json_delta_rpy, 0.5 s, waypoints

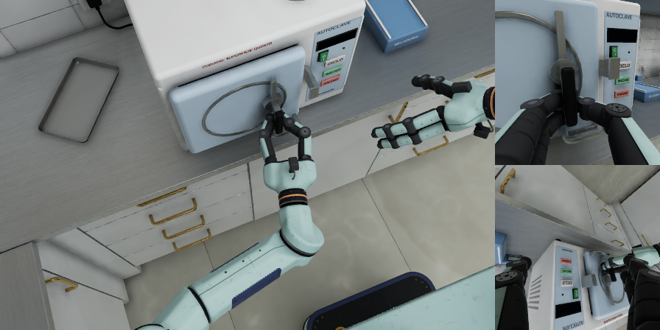R 541 -54 192, 55 50 -67, -56 82 15, 152, tips 0 -92 176, 15 90 178, -15 90 178. L 642 177 139, 96 -28 1, -28 -96 0, 0, tips 0 -1 172, 15 -9 178, -15 -9 178. Camera 199 394 1054, 37 -10 -92, -36 -93 -4

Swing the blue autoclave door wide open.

{"right": {"position": {"x": -2.0, "y": 0.4, "z": 1.0}, "rotation": {"roll": 0.0, "pitch": -0.1, "yaw": 0.1}, "index": {"index_x": 0.0, "index_y": -0.1, "index_z": 0.1}, "middle": {"middle_x": 0.0, "middle_y": -0.1, "middle_z": 0.1}}, "left": {"position": {"x": -44.4, "y": 15.4, "z": 1.1}, "rotation": {"roll": 0.3, "pitch": 0.4, "yaw": -18.4}, "thumb": {"thumb_x": 0.0, "thumb_y": -15.0, "thumb_z": -9.3}, "index": {"index_x": 0.0, "index_y": 22.6, "index_z": -11.1}, "middle": {"middle_x": 0.0, "middle_y": 22.6, "middle_z": -11.1}}}
